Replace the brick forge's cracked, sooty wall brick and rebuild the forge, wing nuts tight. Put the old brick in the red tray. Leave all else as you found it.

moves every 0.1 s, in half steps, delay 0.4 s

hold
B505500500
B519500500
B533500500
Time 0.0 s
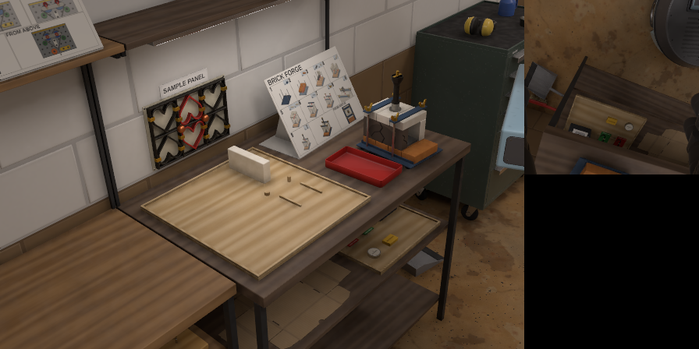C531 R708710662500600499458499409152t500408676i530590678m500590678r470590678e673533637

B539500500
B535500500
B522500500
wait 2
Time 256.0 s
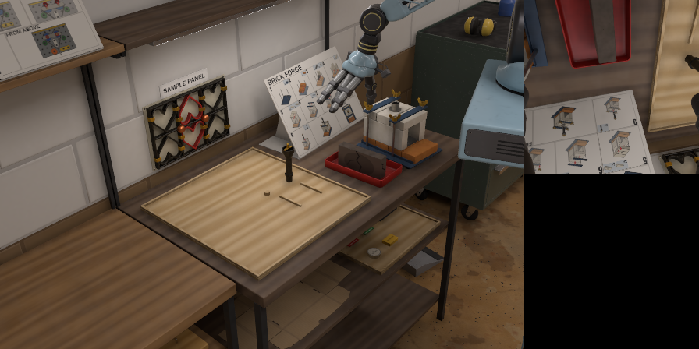C531 R558710706478598498425482436152t500407676i530624657m500591678r470625657e663585665

R500506523
R502500529
R509498527e507516500
R516498523e511510499
R523500517e514502497
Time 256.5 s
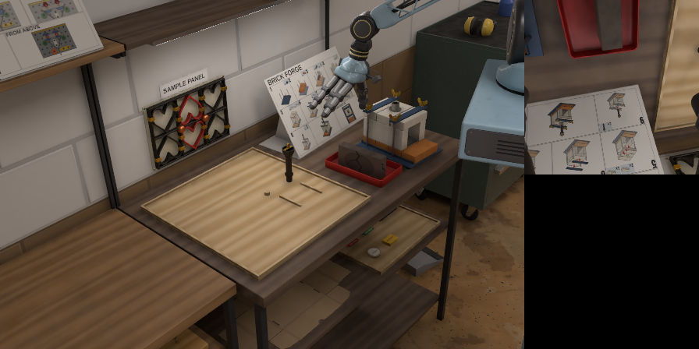C531 R555717710478598499425483436152t500407676i530624657m500591678r470625657e659590667

R528502509t500496499
R531502501
R533500493t500495498
R530500483500500500500
R523500475
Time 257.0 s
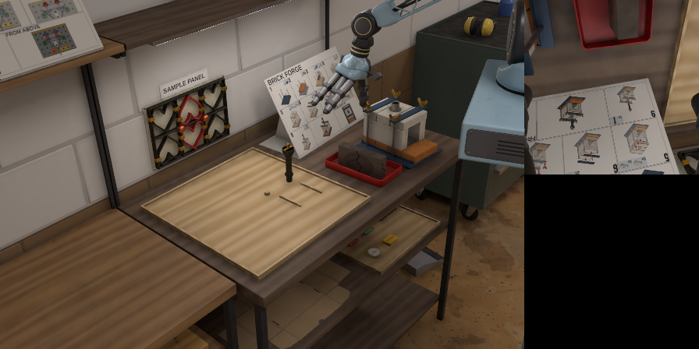C531 R557717717478598499425483436152t500410677i530624657m500591678r470625657e660593667

R516500472
R505500469e513490495
R498502469e510496497
R490502471t500502501
R482500473t500504502
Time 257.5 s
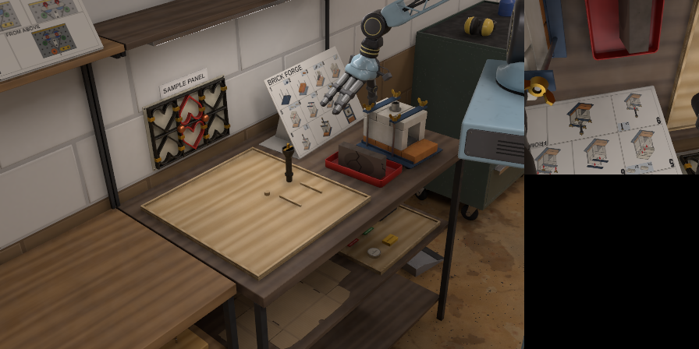C531 R564717715478598500426483435152t500405675i530624657m500591678r470625657e666590665

R474500478
R468500484t500505502
R467500498t500506502
R468500512t500506502e474512508
R474500524e481518506
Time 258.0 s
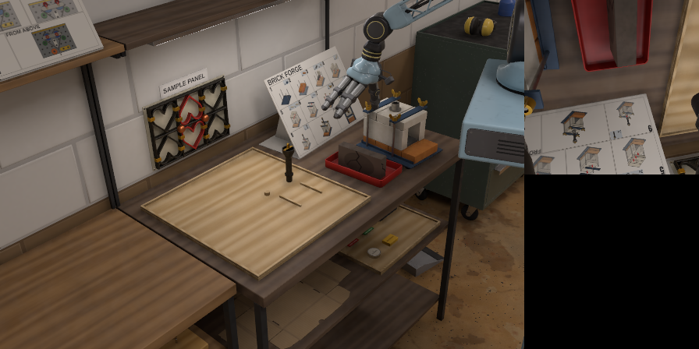C531 R564717707478598500425483436152t500403674i530624657m500591678r470625657e667588665

R485500530t500502501e487518505
R493498532e493518504
R499498531t500499500
R507500528
R514500524t500496499
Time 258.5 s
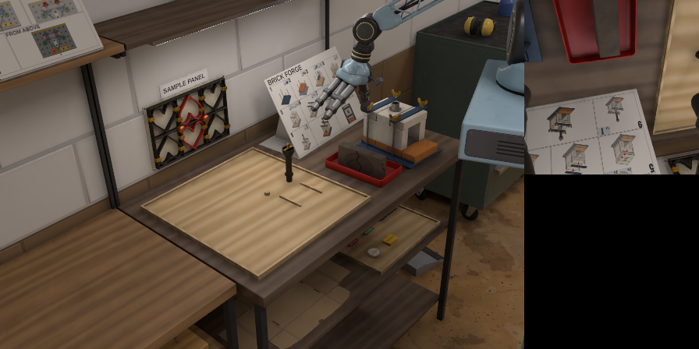C531 R555717708478598499425483436152t500410676i530624657m500591678r470625657e660589667

R521500520
R526500513t500494498
R530502504t500494497
R532500496t500494497
R530500488
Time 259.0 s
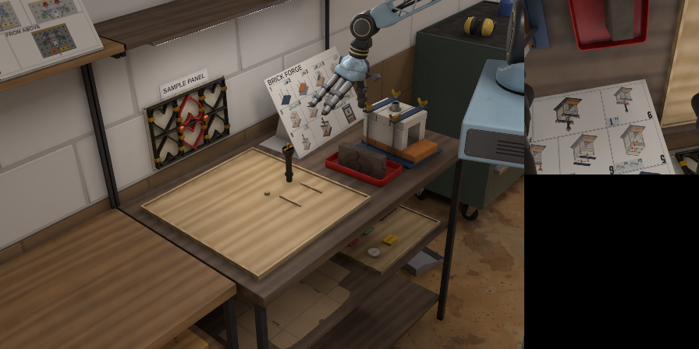C531 R556717716478598499425482436152t500412678i530624657m500591678r470625657e659593667

R525500479e526492492
R518502471t500497498e519490494
R510500469e515488494
R501500469e505488497
R492500470t500502501e502492499
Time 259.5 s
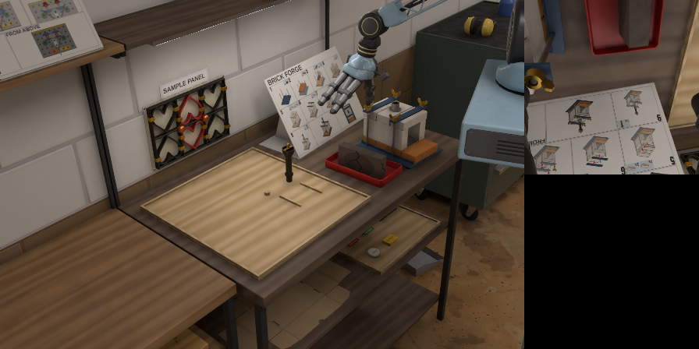C531 R562717716478597499426483435152t500407676i530624657m500591678r470625657e664591666

R484500472t500504502
R479500475t500505503
R471500482t500506503
R466500492t500507504
R466500508
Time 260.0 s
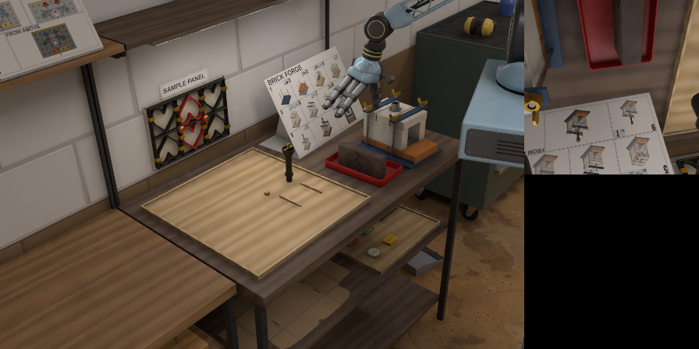C531 R565717709478598500425483436152t500402673i530624657m500591678r470625657e668589665

R471500519t500506503e479518507
R481500527
R490500531
R497498534
R503500530t500499499
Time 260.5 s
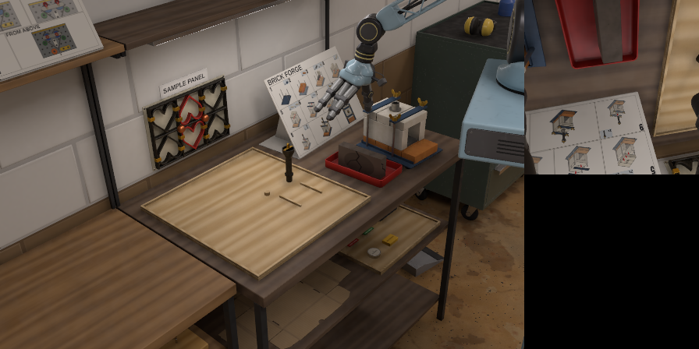C531 R557717706478598499425483436152t500406676i530624657m500591678r470625657e662588666

R510500526t500497499
R519500521t500496498
R524500514t500494497
R529500506t500494497e520502495
R531500498t500493497e528502493
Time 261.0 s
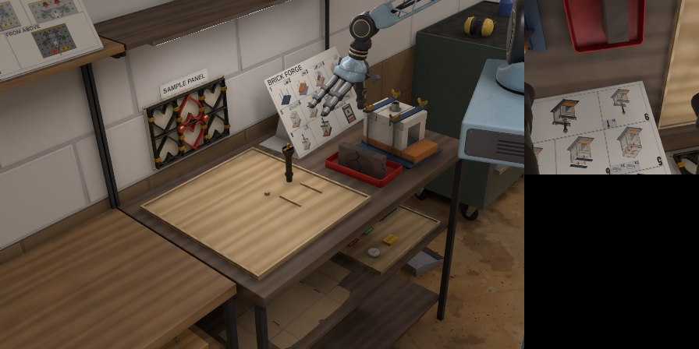C531 R555717714478598499425482436152t500412678i530624657m500591678r470625657e659592667

R532500491t500493497
R526502481t500493497
R522502474t500495497
R513500470
R504500468
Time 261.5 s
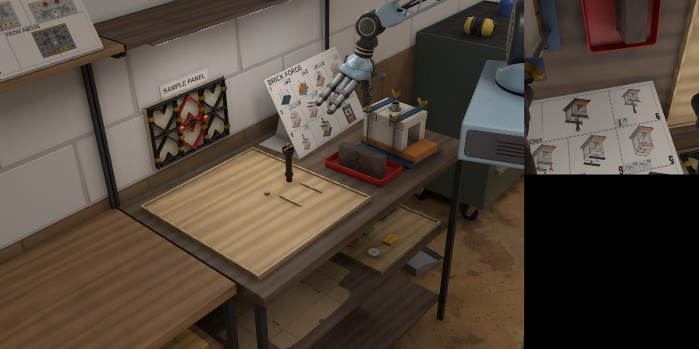C531 R561717717478597499426483435152t500410677i530624657m500591678r470625657e663593666

R494500469t500502501
R487500473t500504502
R481500474t500505503e492498502
R476500479t500506504e490504503
R483500487t500507504e492500502
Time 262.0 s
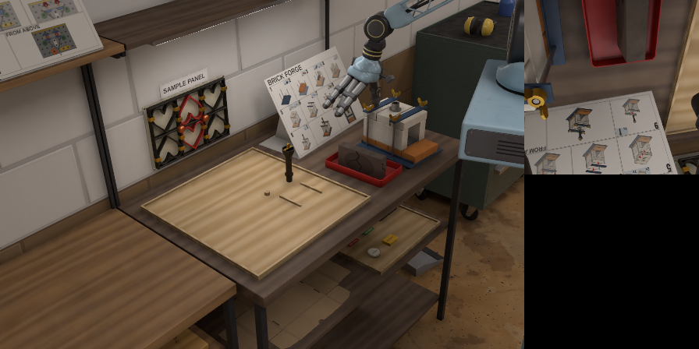C531 R565717711478598500426483435152t500402673i530624657m500591678r470625657e668589665

Rt500508504
Rt500507503
Rt500506502
R496500500
R483500503
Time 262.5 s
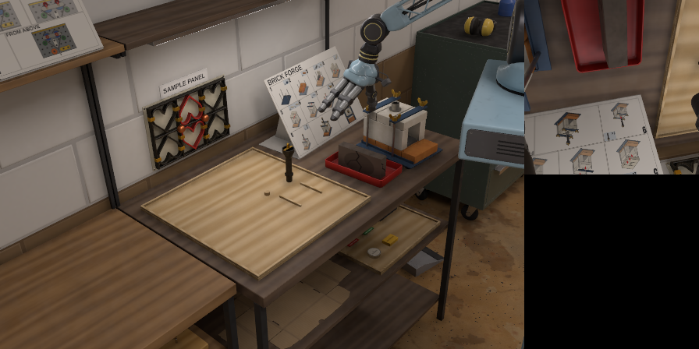C531 R561717705478598500425483436152t500404674i530624657m500591678r470625657e665588665

R472500507t500501500
R469500515t500499500
R475500526
R486500531t500497499e487520505
R495500531t500497499
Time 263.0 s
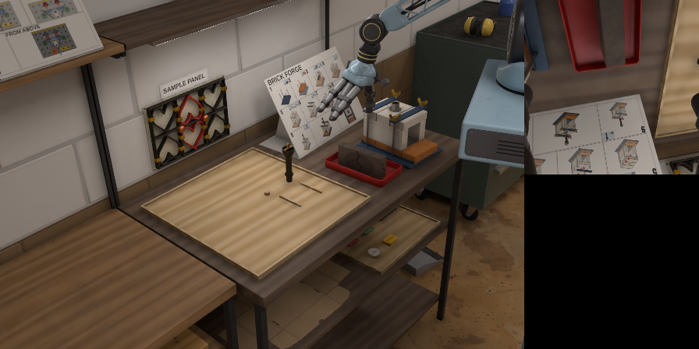C531 R560717705478598499425483436152t500411677i530624657m500591678r470625657e664588665

R502500529
R507498528t500496498
R516500523t500496498
R523500517
R528500509t500494497
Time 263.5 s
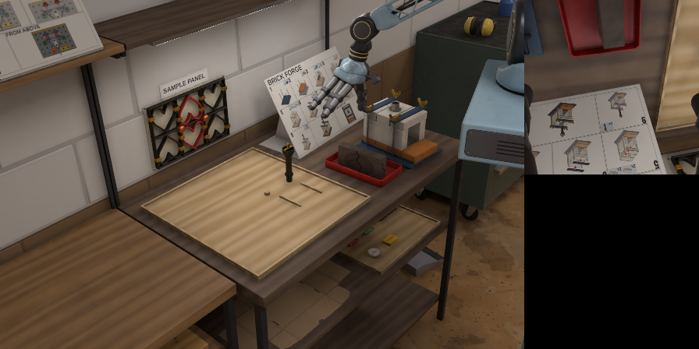C531 R554718712478598499425482436152t500411677i530624657m500591678r470625657e659592667

R532500503t500494497e527502494
R531502494t500494497
R530502483
R523502475
R518500471
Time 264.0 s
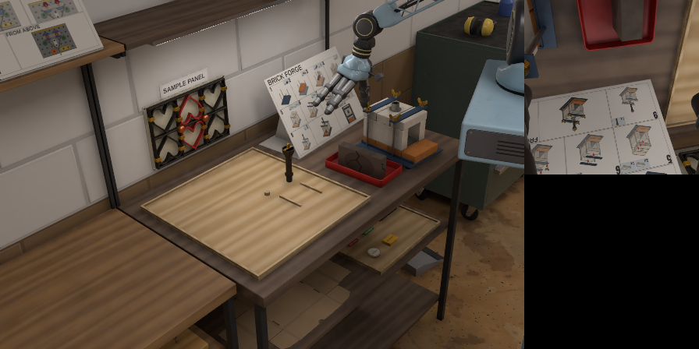C531 R558717717478597499426482436152t500410677i530624657m500591678r470625657e661593667

R507500468
R498500469t500501501
R489500472t500503502e497492499
R482500473t500505503e494498501
R475500477t500507503e486498503
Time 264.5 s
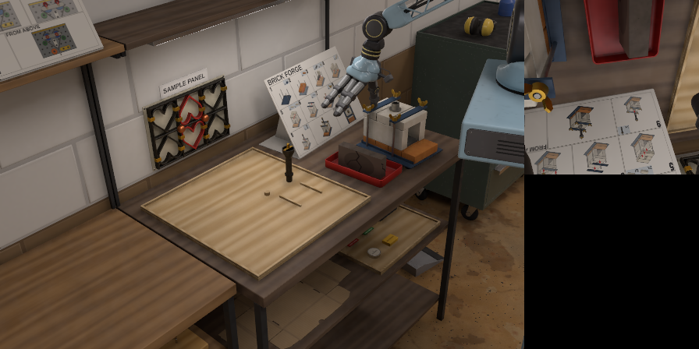C531 R565718713478598500426483435152t500403674i530624657m500591678r470625657e668590665

R470500485t500507503e482502505
R466500497t500507503
R467500510t500506503
R476500518t500505502
R487500521
